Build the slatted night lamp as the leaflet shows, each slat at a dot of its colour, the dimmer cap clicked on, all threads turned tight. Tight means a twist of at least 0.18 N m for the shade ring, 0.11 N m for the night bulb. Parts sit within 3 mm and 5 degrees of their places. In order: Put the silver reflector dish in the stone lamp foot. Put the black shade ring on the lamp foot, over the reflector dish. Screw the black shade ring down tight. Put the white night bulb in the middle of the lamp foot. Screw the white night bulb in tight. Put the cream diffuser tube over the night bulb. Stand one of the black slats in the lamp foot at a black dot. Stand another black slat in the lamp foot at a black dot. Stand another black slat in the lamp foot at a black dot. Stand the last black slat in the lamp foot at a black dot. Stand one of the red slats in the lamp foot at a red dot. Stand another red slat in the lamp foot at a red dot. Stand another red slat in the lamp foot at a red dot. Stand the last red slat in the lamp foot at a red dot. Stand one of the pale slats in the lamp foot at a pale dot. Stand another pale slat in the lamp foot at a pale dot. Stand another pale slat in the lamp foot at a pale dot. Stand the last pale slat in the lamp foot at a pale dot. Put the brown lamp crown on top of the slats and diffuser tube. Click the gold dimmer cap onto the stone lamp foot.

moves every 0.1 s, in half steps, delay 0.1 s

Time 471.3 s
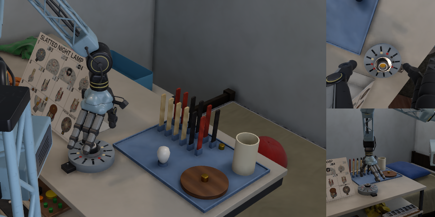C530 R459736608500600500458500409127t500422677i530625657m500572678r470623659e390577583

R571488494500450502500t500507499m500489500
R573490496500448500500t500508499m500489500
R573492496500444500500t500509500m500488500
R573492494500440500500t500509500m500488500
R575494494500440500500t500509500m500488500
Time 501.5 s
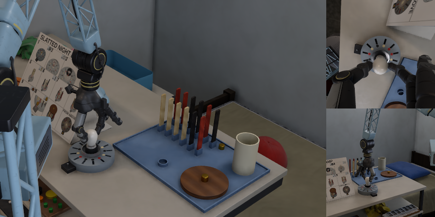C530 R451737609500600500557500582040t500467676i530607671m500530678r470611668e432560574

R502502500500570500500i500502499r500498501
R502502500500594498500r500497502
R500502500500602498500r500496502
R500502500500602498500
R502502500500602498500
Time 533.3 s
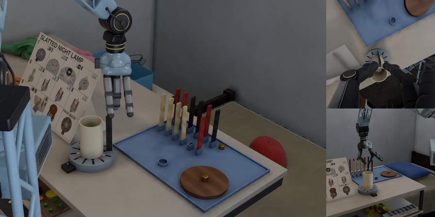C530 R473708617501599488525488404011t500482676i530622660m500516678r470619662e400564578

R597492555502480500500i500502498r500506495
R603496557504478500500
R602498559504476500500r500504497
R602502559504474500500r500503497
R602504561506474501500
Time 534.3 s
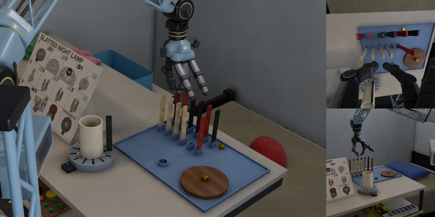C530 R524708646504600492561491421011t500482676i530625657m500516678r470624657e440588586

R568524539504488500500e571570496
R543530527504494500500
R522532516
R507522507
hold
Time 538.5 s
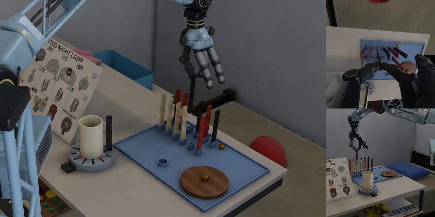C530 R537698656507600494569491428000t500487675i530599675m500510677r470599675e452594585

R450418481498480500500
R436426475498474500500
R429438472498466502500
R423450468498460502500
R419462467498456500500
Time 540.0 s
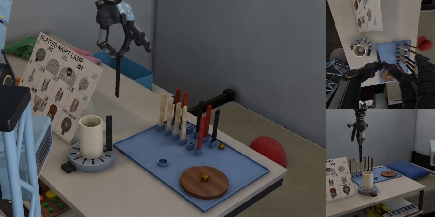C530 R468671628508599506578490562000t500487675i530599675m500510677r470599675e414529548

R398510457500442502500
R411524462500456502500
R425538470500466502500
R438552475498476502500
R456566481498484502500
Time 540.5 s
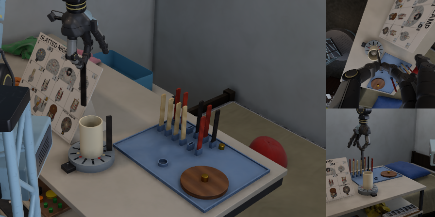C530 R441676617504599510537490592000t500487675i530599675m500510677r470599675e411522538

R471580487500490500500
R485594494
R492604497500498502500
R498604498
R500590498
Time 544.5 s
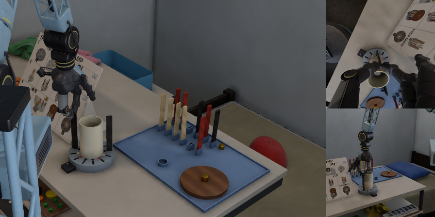C530 R434719614506599512529487595006t500484675i530599675m500513678r470599675e415544564

R500484500i500514491m500502500r500514491
R500470500i500519487r500519487
R500458500i500518487r500518487
R504438500t500499501i500513490r500513490
R512422503i500508494r500508494e485452452
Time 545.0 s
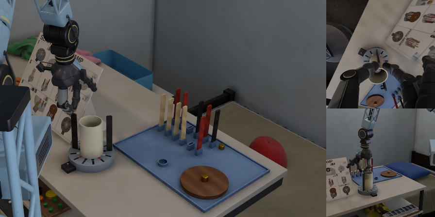C530 R434713615506599512529487595009t500483675i530616664m500515678r470616664e414540560

R527420507500496500500m500501500r500505496e497456453
R543428513498492500500i500502498
R560448519498488500500
R572466522500486502500r500501499
R586484525500482502500i500501499r500502498
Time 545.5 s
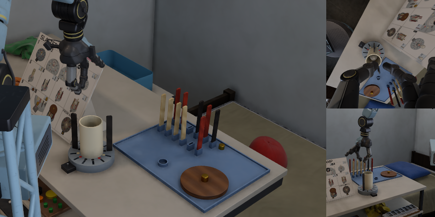C530 R443694617505599512524487596011t500482676i530624658m500516678r470623659e416530550

R599498531500476500500
R605508531500470500500e579528516
R611512532500468502500e587532515
R615512534502464502500r500503497e597538512
R621514535502462502500e604544509
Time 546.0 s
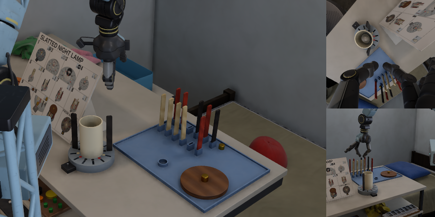C530 R469694625502599512501488599011t500482676i530625657m500516678r470623659e436535552

R625516535502460500500
R625514535502460500500
R623514535502460500500
R623516535502460500500
R623520537502462500500
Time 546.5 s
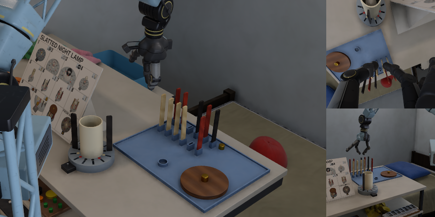C530 R502697634496599511465488593011t500482676i530625657m500516678r470622659e463549554

R623524537502466500500
R617528535502470500500
R611534534502474500500
R593540530500480500500
R574546522500486500500
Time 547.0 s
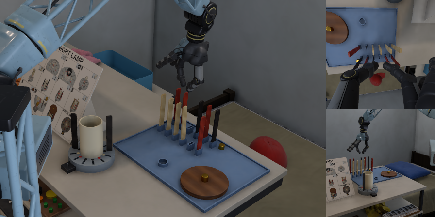C530 R533704644492599510438487578011t500482676i530625657m500516678r470622659e485573557

R547546515502492498500
R523542509
R506528505
R500512502
hold
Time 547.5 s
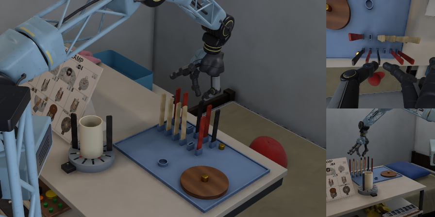C530 R545715647491599509433487573011t500482676i530625657m500516678r470622659e492590559

hold
hold
R500500500
R500502500t500498500m500502500
R498512500498498500500
R498524500496498498500
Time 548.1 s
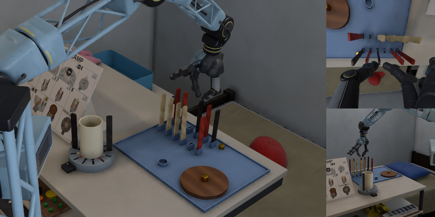C530 R545715647492599510433487573011t500482676i530625657m500516678r470622659e492590559

R498528500496500498500
R498522500496502498500
R498512498
hold
hold
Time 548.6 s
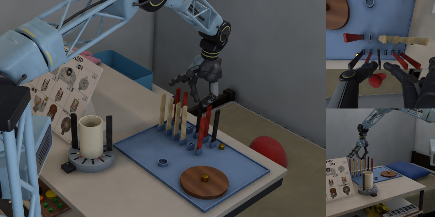C530 R545721647493600507433491573015t500480676i530625657m500518678r470622659e491594562

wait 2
Rt500503500m500498500r500502498
Rt500506500m500496500
Rm500496500
Rt500506500m500496500r500503497
Rt500506500m500496500
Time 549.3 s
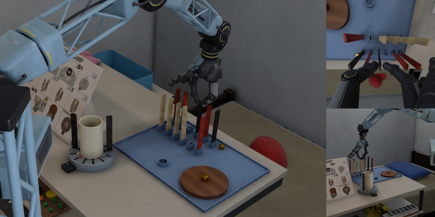C530 R545721647493600507433491573008t500484676i530625657m500515678r470621660e491594562

Rt500506500m500495500
Rt500503498i500499501m500495498r500503497
R500500500t500507496i500494505m500487494r500500499
Rt500512493i500493506m500479489r500496503
Rt500514493i500492506m500479490r500494505
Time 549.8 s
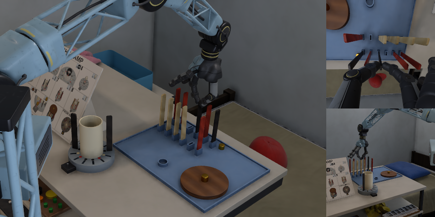C530 R545721647493600507433491573001t500488676i530622659m500512678r470619662e491594562

Ri500492506r500494504
R498500504i500492506r500496503
R495500508i500492505r500496502
Ri500492505r500494504
R498494502i500492505r500496503
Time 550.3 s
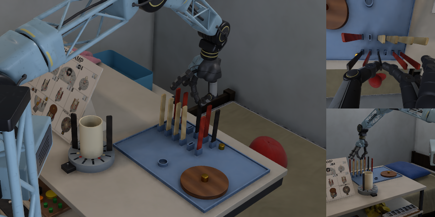C530 R544721648493600507433491573000t500489675i530610668m500512677r470609669e491594562

R500478500i500492505r500494503
R500462500i500492505r500497502
R500452500i500491504r500499500
R498446500r500498501
R498436498
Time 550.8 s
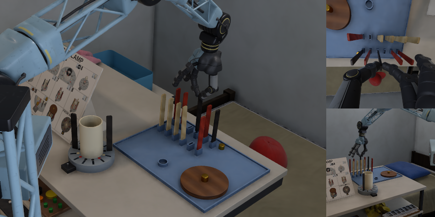C530 R544713648494600507433491573000t500489675i530598675m500512677r470604672e490590561

R494426495500498500500
R489416493i500499501r500497501
R481412490
R469414485500498500500m500479490r500497501
R460420480498496500500r500496502
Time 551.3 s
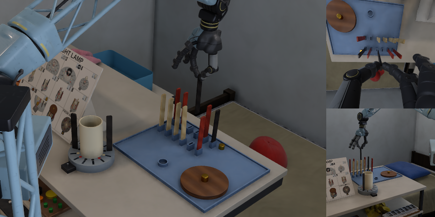C530 R541692646494600507432491573000t500489675i530595676m500512677r470600674e487575557

R451428473498494502500
R443438468500492502500r500496502
R434448463500492502500
R424456458498490502500e453426469
R416468455498488500500
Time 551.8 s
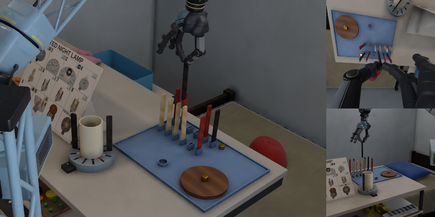C530 R526675638493600507427490568000t500489675i530595676m500512677r470595676e478554548

R413478452500486500500
R405486448500482502500
R399492443498482502500
R392498440498480502500
R388502440498480502500
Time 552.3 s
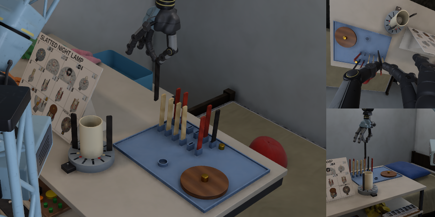C530 R501671624493600506418491557000t500489675i530595676m500512677r470595676e465536538

R390504438500478502500
R390504440500478502500
R388504438500480502500
R390506440498482502500
R399510443498484500500
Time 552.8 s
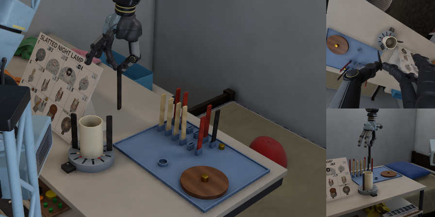C530 R471673607492600505409490540000t500489675i530594676m500512677r470595676e453523527

R409518450498488500500
R418532455500490502500
R432548463500492502500
R449562472500494502500
R464574480
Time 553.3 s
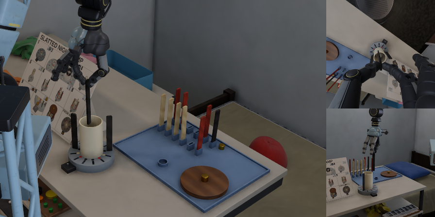C530 R449681595492600504405491530000t500489675i530595676m500512677r470595676e445519525

R479588488
R491596493500498500500
R496598498
R498590500500500500500
R500570500
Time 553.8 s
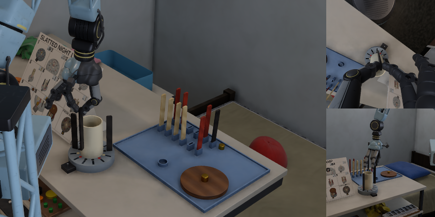C530 R445706593491600503405490529000t500489675i530594676m500512677r470595676e450530541

R500546500
R500520498
hold
hold
hold
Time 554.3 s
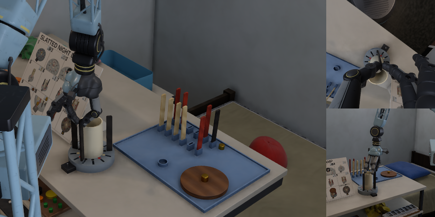C530 R445714593491600503405490529000t500489675i530594676m500512677r470595676e452538549

R502500500
R506502503
R510502503498502502500
R506504503
R502506500
R500508500
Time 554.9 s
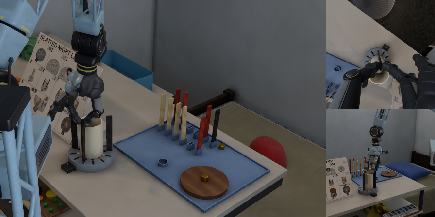C530 R446714593490599502405490530000t500489675i530594676m500512677r470595676e453539549

R500508500
R500510500
R500510500
R500510500
R500508500
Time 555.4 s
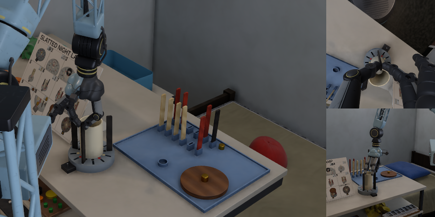C530 R446717593490599502405490530000t500489675i530594676m500512677r470595676e454541551

R500508500
R500508500
hold
hold
hold
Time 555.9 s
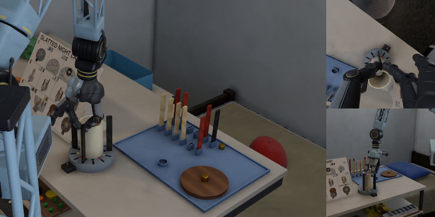C530 R446719594490599502405490530000t500489675i530594676m500512677r470595676e454542552

hold
hold
hold
hold
hold
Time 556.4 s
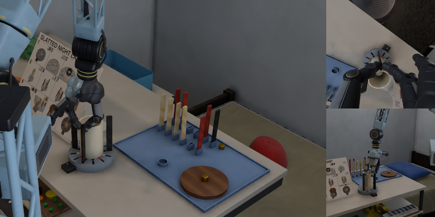C530 R446719593490599502405490530000t500489675i530594676m500512677r470595676e454542552

Rt500508497m500486494
Rt500502499m500496499
Rt500499500m500501500
hold
Rt500499500
Rm500500499
Rt500498499m500502499
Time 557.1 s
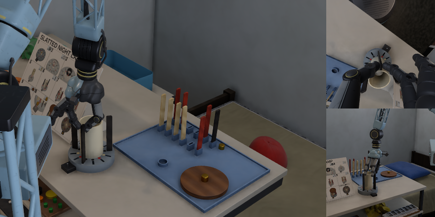C530 R446719593490599502405490530004t500486676i530594676m500514678r470595676e454542552

Rt500498499
hold
Rt500497500i500510495r500510495
R500498500i500519490m500500501r500517491
R500492500t500498501i500523486r500523486
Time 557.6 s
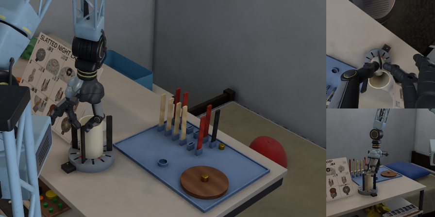C530 R446719593490599502405490530009t500484675i530599675m500516677r470599675e454542552

R500482500r500519487
R500468500i500510492r500513490
R504460500i500508493
R518462504i500506495r500504496
R535466512500502500500i500504496
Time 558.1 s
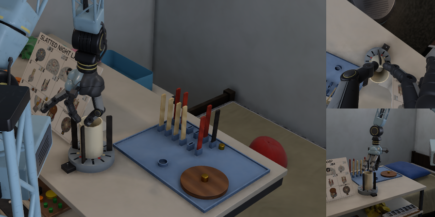C530 R447712594490600502405490530010t500482676i530621660m500516678r470622660e453538548

R562474523500506500500i500502498r500503497e522494480
R585482531500508500500r500503497e536506484
R605488537500512500500r500503497e550516487
R614492540500514502500r500503497e555524492
R618496541502516502500
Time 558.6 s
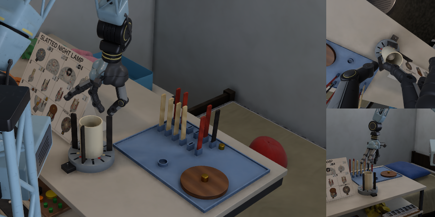C530 R468706601490599503408490537010t500482676i530624657m500516678r470620661e461537542

R618500541502518500500r500503497
R618500541502518498500
R618500541502518498500
R618502541502520500500r500503497
R618504541500520500500r500503497
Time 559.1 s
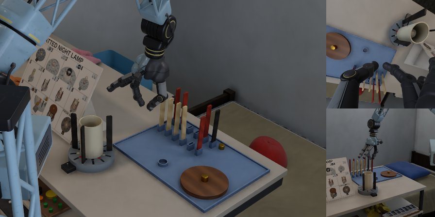C530 R503706613490599506416488553010t500482676i530624657m500516678r470618663e478549542

R620504541500520500500r500503497
R618504543502518498500
R618506541502518498500r500505496
R616508541502518498500r500506495
R616512541502516498500
